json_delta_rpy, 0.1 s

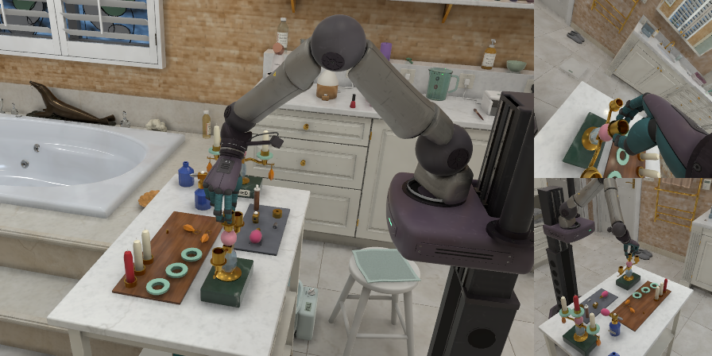R 525 46 1035, 0 0 -100, 15 99 0, 22, tips 15 27 124, 24 64 125, 6 64 125, -11 43 55, -22 42 50. Base. Camera 311 981 1602, 12 -89 -44, -99 -15 4

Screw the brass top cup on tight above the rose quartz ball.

{"arm": {"rotation": {"roll": 0.0, "pitch": 0.0, "yaw": -11.1}, "grip": 0.07}}
